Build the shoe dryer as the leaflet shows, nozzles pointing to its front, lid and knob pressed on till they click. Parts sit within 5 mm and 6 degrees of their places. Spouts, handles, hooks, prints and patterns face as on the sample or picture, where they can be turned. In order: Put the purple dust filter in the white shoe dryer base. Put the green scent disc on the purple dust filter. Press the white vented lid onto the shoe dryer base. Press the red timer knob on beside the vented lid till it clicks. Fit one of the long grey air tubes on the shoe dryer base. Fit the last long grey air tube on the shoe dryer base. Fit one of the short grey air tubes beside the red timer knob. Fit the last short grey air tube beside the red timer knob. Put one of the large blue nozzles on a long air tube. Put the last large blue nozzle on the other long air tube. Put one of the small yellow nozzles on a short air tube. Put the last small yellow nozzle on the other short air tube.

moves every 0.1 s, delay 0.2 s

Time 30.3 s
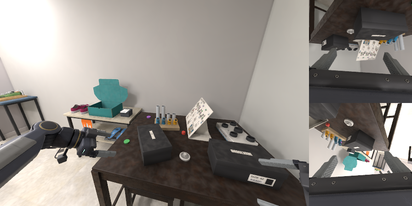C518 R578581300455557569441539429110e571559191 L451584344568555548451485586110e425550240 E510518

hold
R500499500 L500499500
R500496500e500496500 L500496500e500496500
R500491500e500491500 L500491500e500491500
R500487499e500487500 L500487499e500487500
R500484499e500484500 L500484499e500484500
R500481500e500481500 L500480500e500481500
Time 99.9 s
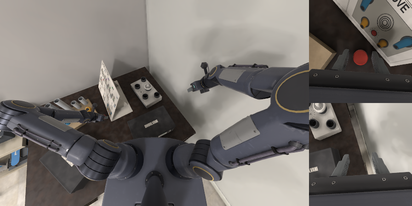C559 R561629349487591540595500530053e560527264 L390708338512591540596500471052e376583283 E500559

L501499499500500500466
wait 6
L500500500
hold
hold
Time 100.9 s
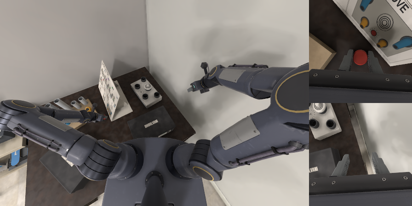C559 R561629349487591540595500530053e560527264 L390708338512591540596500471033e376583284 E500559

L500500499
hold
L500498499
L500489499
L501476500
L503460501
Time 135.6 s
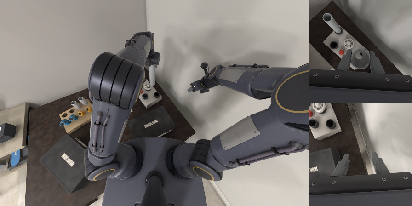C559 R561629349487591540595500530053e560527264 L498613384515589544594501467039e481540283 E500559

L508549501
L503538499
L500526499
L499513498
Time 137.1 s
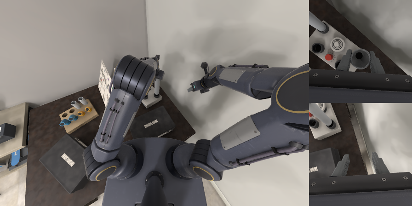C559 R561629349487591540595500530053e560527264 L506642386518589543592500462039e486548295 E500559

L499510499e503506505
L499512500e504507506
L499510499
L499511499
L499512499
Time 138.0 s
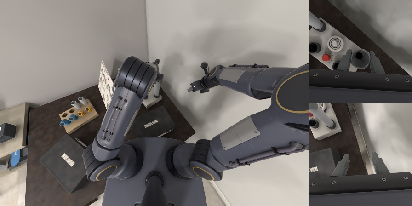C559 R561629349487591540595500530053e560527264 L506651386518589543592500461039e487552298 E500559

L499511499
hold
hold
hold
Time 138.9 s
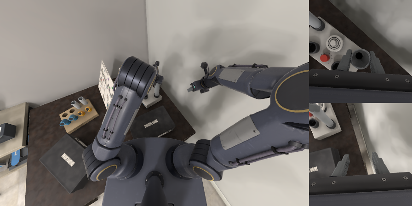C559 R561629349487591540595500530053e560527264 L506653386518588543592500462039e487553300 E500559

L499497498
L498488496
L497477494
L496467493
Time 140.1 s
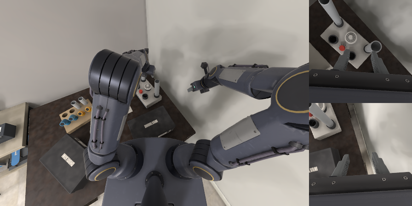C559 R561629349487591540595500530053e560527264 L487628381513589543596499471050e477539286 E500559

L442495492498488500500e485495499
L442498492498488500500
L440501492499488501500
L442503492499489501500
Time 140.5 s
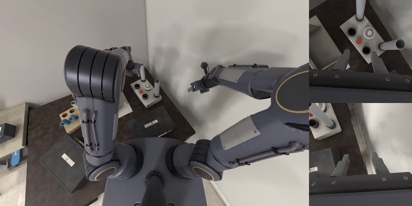C559 R561629349487591540595500530053e560527264 L463625378506591542599499488050e470536284 E500559

L442504492499489501500
L443505493500489501500e484502509
L442507493500488501500e484503511
L443508492500489500500e482504513
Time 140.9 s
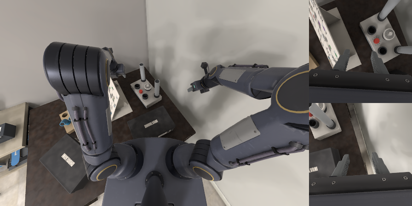C559 R561629349487591540595500530053e560527264 L439626375498591541600500505050e462535286 E500559

L443510492500489500500
L444512493500489501500
L443513493501488501500
L445514494501489501500
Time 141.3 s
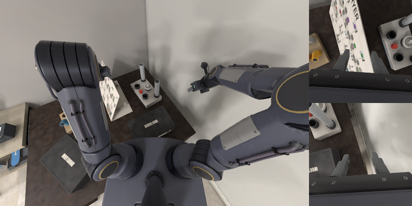C559 R561629349487591540595500530053e560527264 L414630372492591540598500521050e454536291 E500559

L446516493501489501500
L446519494501489501500
L447520494501489501500e476519521
L448522494502489501500e475521521
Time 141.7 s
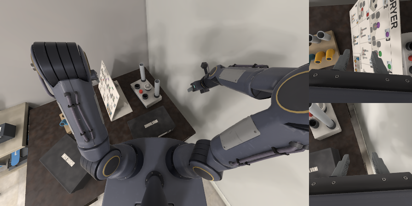C559 R561629349487591540595500530053e560527264 L391636370484591538593501537050e444540298 E500559

L449525494502489501500e473523520
L449528494502489501500e471526519
L452531495502490501500
L456536496502490501500
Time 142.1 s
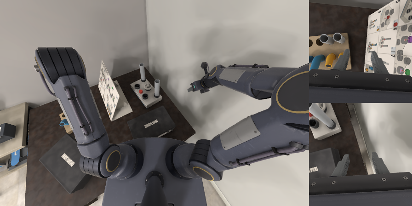C559 R561629349487591540595500530053e560527263 L368646368477590537586501551050e433549306 E500559

L460539496502490501500
L469542497502492501500
L477542499502494501500
L487535500
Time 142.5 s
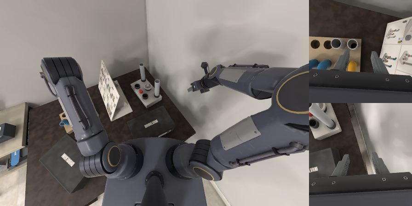C559 R561629349487591540595500530053e561527263 L349661366471589535577500564050e421562314 E500559

L495525500
L499513500
hold
hold
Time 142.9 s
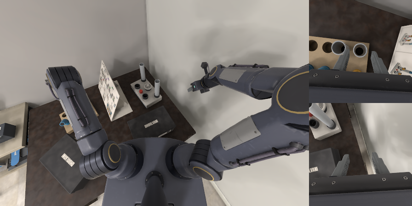C559 R561629349487591540595500530053e561527263 L342676366468588535574500568050e412573317 E500559

hold
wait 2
L502499499
hold
hold
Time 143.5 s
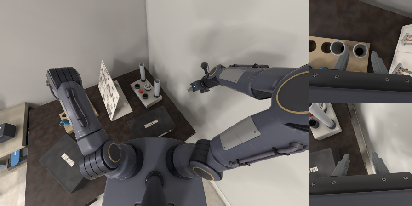C559 R561629349487591540595500530053e561527263 L342678366468588535574500568050e412574317 E500559

L501498499
hold
L500500500
L497508502
L495517504500499500500e497520509
L493523506
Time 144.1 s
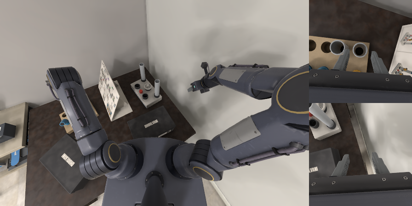C559 R561629349487591540595500530053e561527263 L342678367468588535574500568050e412574317 E500559

L493523507
L495518505
L497512502
L499505501
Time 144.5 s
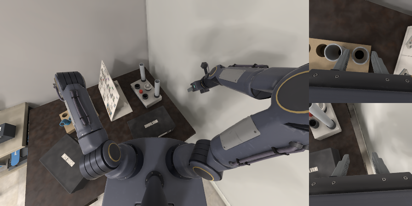C559 R561629349487591540595500530053e561527263 L340687369468588534573500568050e410583320 E500559

hold
L501499500
L501499499500500500460
L501499499500500500460
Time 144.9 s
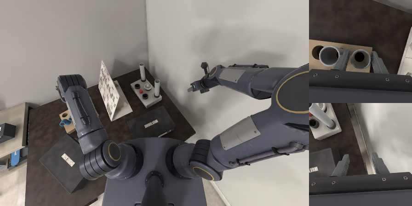C559 R561629349487591540595500530053e561527263 L339690370468588534573500568050e409586321 E500559

L500498499500500500460
hold
L501499499500500500461
L501499499
hold
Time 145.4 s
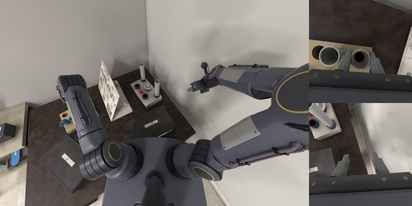C559 R561629349487591540595500530053e561527263 L339690370468588534573500568038e409587321 E500559

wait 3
L500490499
L500481499
L501475499
L502473499
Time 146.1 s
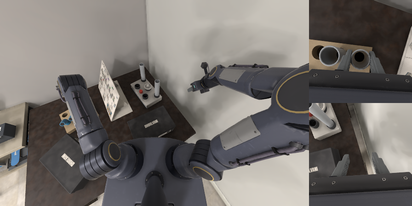C559 R561629349487591540595500530053e561527263 L339690370468588534573500568038e409586321 E500559

L503467500
L503459500
L507453501500501500500e518474496
L511448503e522473495
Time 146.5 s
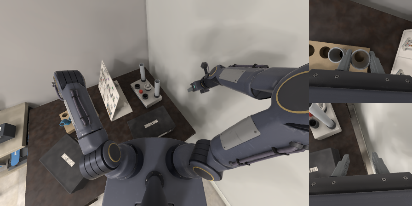C559 R561629349487591540595500530053e561527263 L339678370468588534573500568038e412578319 E500559

L517447505500503500500e523471493
L522447506500504500500
L526452508500505500500
L530453510500506500500
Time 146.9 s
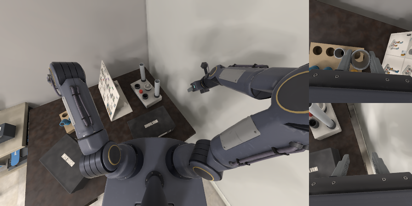C559 R561629349487591540595500530053e561527263 L343657372469588535575500567038e420566316 E500559

L534457511500507500500
L539459512500507500500
L541465513500508500500
L544467515500508500500e527486491
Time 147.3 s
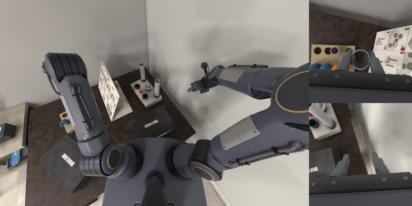C559 R561629349487591540595500530053e560527264 L356638376472588538580500560038e430554311 E500559

L546472516500509500500
L549474516500509500500
L550479516500509500500
L551483516500509500500
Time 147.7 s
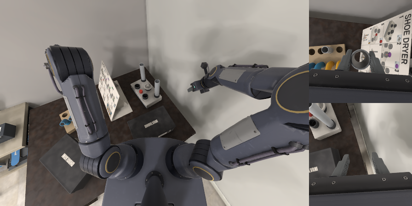C559 R561629349487591540595500530053e560527264 L374624382476588541587500550038e441547306 E500559

L552488517500510500500e523497497
L553491518500510500500
L553495518500510500500
L553499517500510500500
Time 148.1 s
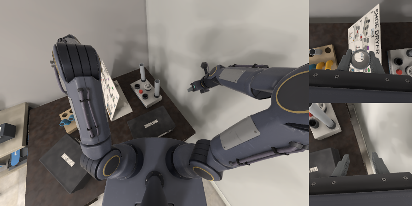C559 R561629349487591540595500530053e560527264 L395617390482588543593500538038e450544303 E500559

L554504517500510500500
L554508517500511500500
L551514517500510499500e518510508
L548519516500510499500e518513510
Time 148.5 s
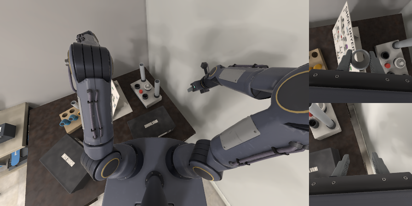C559 R561629349487591540595500530053e560527264 L418616397488588545597501524038e459544303 E500559

L547526515500510500500
L543530514501509500500
L540536512501508500500
L534541510500507500500
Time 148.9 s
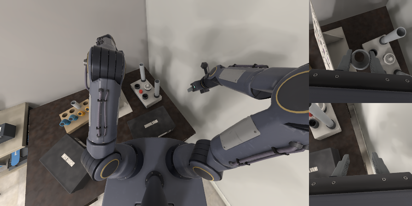C559 R561629349487591540595500530053e560527263 L438624404495589546600501509038e466549306 E500559

L528546508500507500500
L521548506500506499500
L515549504500504499500
L509547502501502500500e503525517
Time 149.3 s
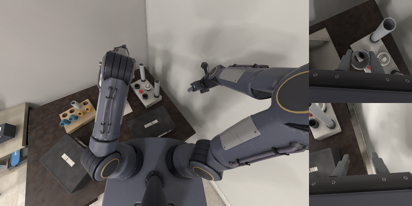C559 R561629349487591540595500530053e560527263 L453642410500588547600501498038e470557313 E500559

L505538501501501500500
L502526499
L500512499
L500503499
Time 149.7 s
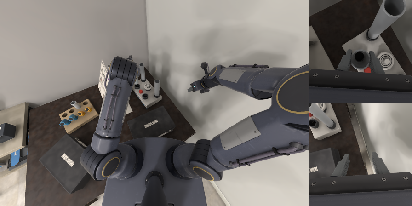C559 R561629349487591540595500530053e560527263 L458661411502588547600500494038e471566319 E500559

hold
hold
hold
hold
L499499499
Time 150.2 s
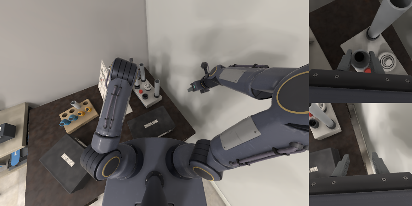C559 R561629349487591540595500530053e560527263 L459665411502588547600500494038e470568320 E500559

L498499499
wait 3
L500505499
L500511499499500500500
L499513499
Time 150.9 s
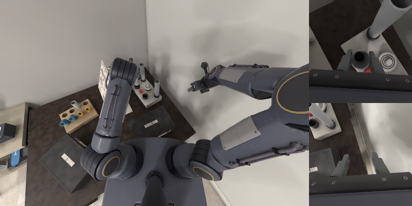C559 R561629349487591540595500530053e560527263 L458665411502588547600500494038e470568320 E500559

L499510499
L499510499
L500512499
L500514499
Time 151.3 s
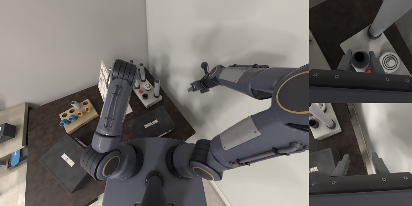C559 R561629349487591540595500530053e560527263 L458669411502589546600500494038e470571322 E500559

L499516499
L499516499
L500514499
L500511498
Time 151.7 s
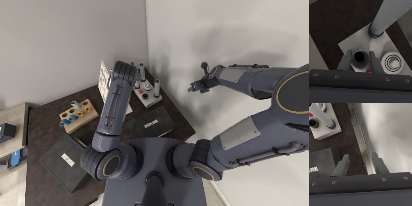C559 R561629349487591540595500530053e560527263 L458675411502589546600500494038e469574324 E500559

hold
hold
L500505499
L500501499499500500514
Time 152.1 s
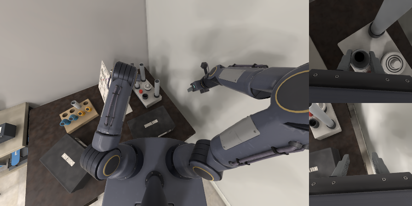C559 R561629349487591540595500530053e560527265 L458676412503588547600500494038e468575325 E500559

L500500499
hold
L500499498
L499496498
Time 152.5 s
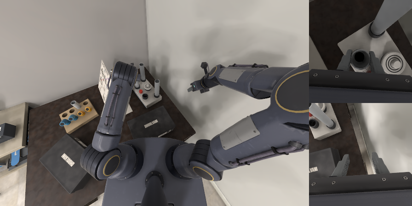C559 R561629349487591540595500530053e560527264 L458676411502589546600500494044e469575324 E500559

L499488496
L500479494
L500468492
L498462492e505477485
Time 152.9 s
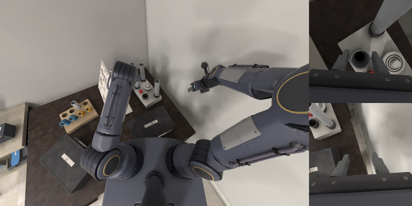C559 R561629349487591540595500530053e560527263 L458675411502589546600500494052e469573324 E500559

L496454493e504475483
L493450494e502475482
L486448492500498500500e498475481
L479451489499496500500e495476481
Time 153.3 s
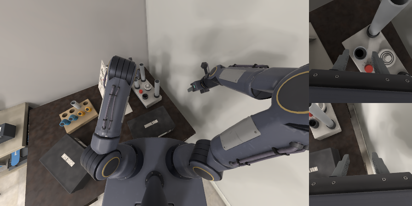C559 R561629349487591540595500530053e560527263 L458659408503589546600500494052e470563317 E500559

L470456485499494500500e491478483
L461462482498492499500e489480484
L455473479498491499500
L452481479498490500500
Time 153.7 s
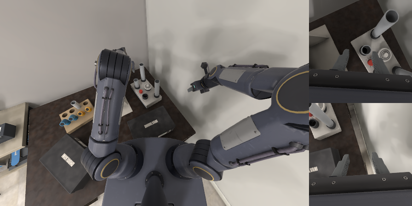C559 R561629349487591540595500530053e560527263 L449639404500589546600500499052e468552309 E500559

L449489478498490500500
L447495477499490500500
L446501476499490499500
L447504477499489500500e483499501
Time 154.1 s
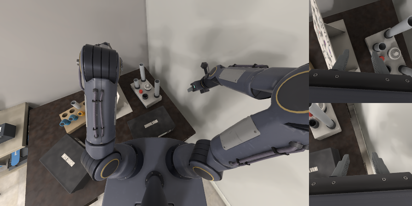C559 R561629349487591540595500530053e560527264 L430630395495590543599499513052e461546304 E500559

L448508478499489500500e484502504
L449510478499490500500e481503505
L448513477499490500500e478505506
L449515478499490500500
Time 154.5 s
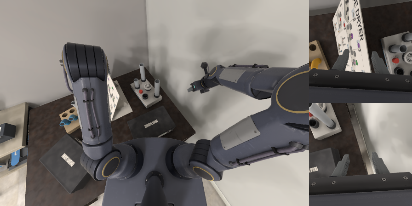C559 R561629349487591540595500530053e560527264 L408632386489591540596499528052e453545304 E500559

L450517479499490500500
L450519479500490501500
L451521479500490501500
L452522479500490500500
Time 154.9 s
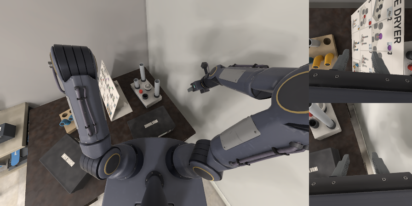C559 R561629349487591540595500530053e560527263 L386638377484592537591499542052e443547306 E500559

L453522481500491500500e474518511
L452525480500490501500
L454527481500490501500
L454528481500490501500
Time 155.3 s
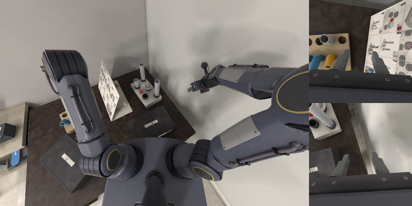C559 R561629349487591540595500530053e560527263 L365648369479592534584499554052e431553310 E500559

L456530482501491501500
L457532483501491501500
L461534485501491501500
L466535488501491501500e477535509
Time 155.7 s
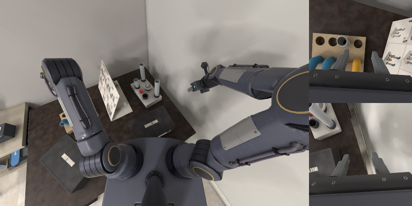C559 R561629349487591540595500530053e561527263 L346660362473591531575500566052e419563314 E500559

L476530492501494501500
L487521496
L496510498
hold
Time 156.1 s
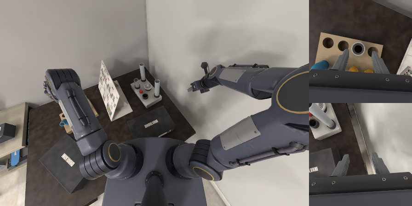C559 R561629349487591540595500530053e561527263 L332674357469591528567500574052e409576316 E500559

L501498500
L501498500500499500500
hold
L501499499
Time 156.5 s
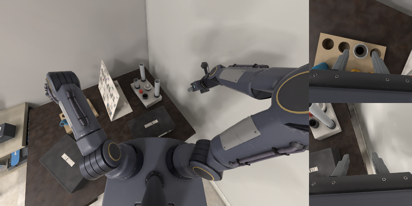C559 R561629349487591540595500530053e561527263 L330677357469591528567500574052e407578317 E500559

hold
hold
hold
L502499499
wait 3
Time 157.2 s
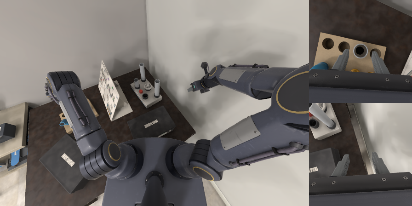C559 R561629349487591540595500530053e561527263 L330677357469591528566500575052e408578317 E500559

L498508501
L496517503
L494524504
L494523505
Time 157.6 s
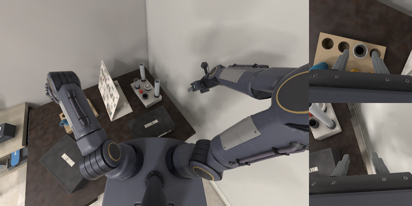C559 R561629349487591540595500530053e560527263 L330678358468591528567500575052e407579317 E500559

L495519504501501500500
L497512503
L499506501
hold
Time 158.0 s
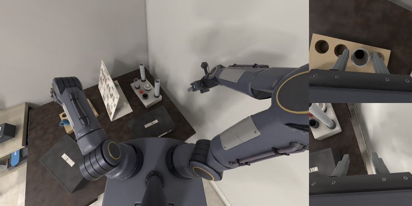C559 R561629349487591540595500530053e561527263 L328688360469591528567500574052e404588318 E500559

hold
L501499499500500501460
L501499499500500501460
L501499499500500500460
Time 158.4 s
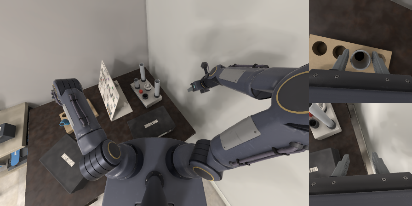C559 R561629349487591540595500530053e561527263 L327690360469591529567500574052e403590318 E500559

hold
L500498499500500500460
L500498499500500500490
L501499499500500500490
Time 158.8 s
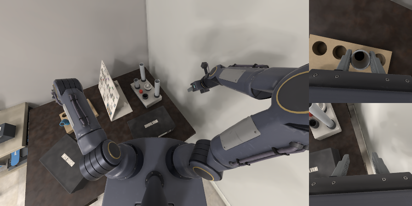C559 R561629349487591540595500530053e561527263 L327690360469591529567500574040e403590318 E500559

L501499499500500500490
hold
hold
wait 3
L501489499
